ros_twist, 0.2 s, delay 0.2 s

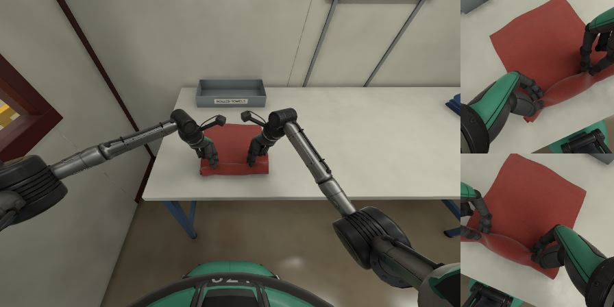R 490 -79 835, -48 28 -83, 87 2 -49, 1, tips 14 37 125, 22 52 126, 6 55 125, -10 42 56, -22 42 51. L 478 62 834, -46 -26 -85, -88 3 47, 4, tips 16 -37 124, 24 -55 124, 6 -56 124, -10 -43 56, -22 -42 51. Base. Head 0 46. Camera 115 0 1340, 64 0 -77, 0 -100 0

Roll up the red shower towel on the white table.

right_twist: {linear: {x: 0.004, y: 0.001, z: -0.008}, angular: {x: -0.01, y: 0.15, z: 0.00}}
right_gripper: {position: 0.000}
right_thumb: {thumb_x: 0.000, thumb_y: 0.000, thumb_z: 0.000}
right_index: {index_x: 0.000, index_y: 0.000, index_z: 0.000}
right_middle: {middle_x: 0.000, middle_y: 0.000, middle_z: 0.000}
right_ring: {ring_x: 0.000, ring_y: 0.000, ring_z: 0.000}
right_little: {little_x: 0.000, little_y: 0.000, little_z: 0.000}
left_twist: {linear: {x: 0.010, y: 0.000, z: -0.007}, angular: {x: 0.02, y: 0.15, z: 0.00}}
left_gripper: {position: 0.000}
left_thumb: {thumb_x: 0.000, thumb_y: 0.000, thumb_z: 0.000}
left_index: {index_x: 0.000, index_y: 0.000, index_z: 0.000}
left_middle: {middle_x: 0.000, middle_y: 0.000, middle_z: 0.000}
left_ring: {ring_x: 0.000, ring_y: 0.000, ring_z: 0.000}
left_little: {little_x: 0.000, little_y: 0.000, little_z: 0.000}
cmd_vel: {linear: {x: 0.000, y: 0.000}, angular: {z: 0.00}}
head: {pan: 0.00, tilt: 0.00}
